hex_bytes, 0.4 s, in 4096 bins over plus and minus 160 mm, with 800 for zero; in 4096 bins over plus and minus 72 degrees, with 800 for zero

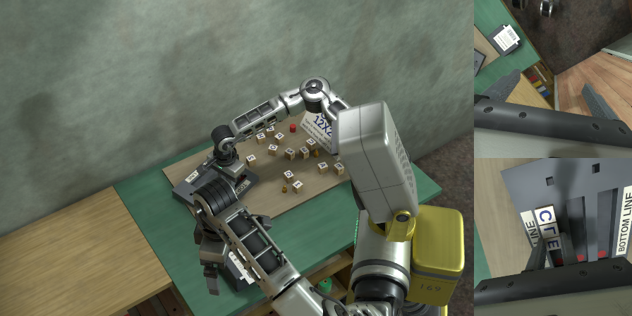R -86 1399 1166, 0 100 0, -77 0 64, 25. L -70 1005 635, 0 100 0, -23 0 -97, 110. Base. Camera 1453, -3 74 67, 100 4 0

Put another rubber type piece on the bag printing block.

7FE806806800800800A33800800800800800800000800800800
